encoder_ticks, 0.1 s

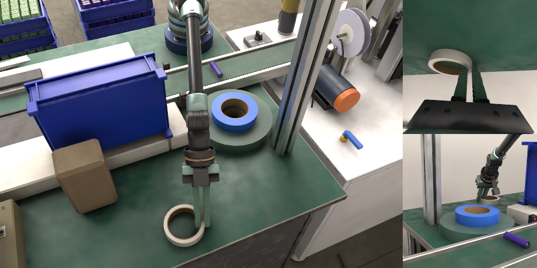R joints 19 78 41 21 0, 682 -236 18, 60 -21 -77, 33 94 0, 9. Camera 1006 -376 753, -59 25 -77, 39 92 0
2265,2939,2517,2284,2050,9

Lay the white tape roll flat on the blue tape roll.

2265,2939,2517,2283,2050,0
